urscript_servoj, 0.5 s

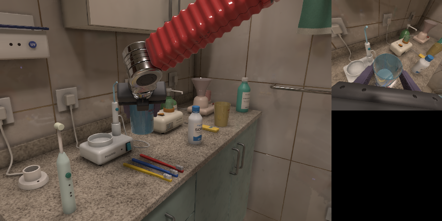R joints -62 21 102 116 -50 102, 486 474 162, 78 -1 -63, 0 -100 2, 76. Camera -219 492 374, 95 -13 -28, -14 -99 0
servoj([-1.0800, 0.3642, 1.7730, 2.0299, -0.8735, 1.7733])
rq_move(103)

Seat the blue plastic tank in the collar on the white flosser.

servoj([-1.1042, 0.5160, 1.5436, 2.0859, -0.9279, 1.7051])
rq_move(123)
